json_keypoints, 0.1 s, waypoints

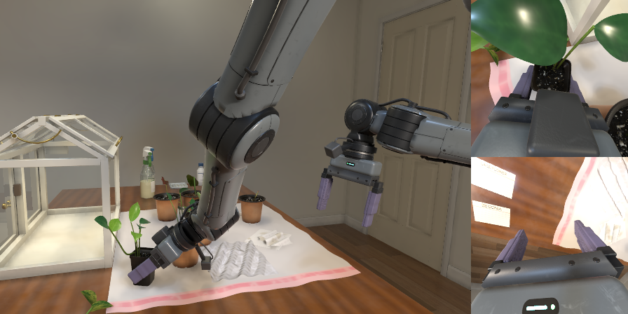R 385 21 198, 4 16 -99, 87 48 12, 94. L 569 444 32, 32 70 -64, 91 -41 0, 58. Base. Camera -174 447 405, 94 -30 -14, -30 -95 2
{"right": {"points": [379.2, 1.4, 316.3, 334.9, -6.5, 191.4, 434.1, 48.0, 204.7]}, "left": {"points": [530.4, 360.4, 108.9, 604.1, 427.8, 31.8, 533.0, 460.1, 31.6]}, "base": [0.0, 0.0, 0.000]}

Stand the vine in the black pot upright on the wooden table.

{"left": {"points": [530.3, 360.5, 108.9, 592.7, 433.0, 31.7, 544.2, 455.1, 31.7]}}
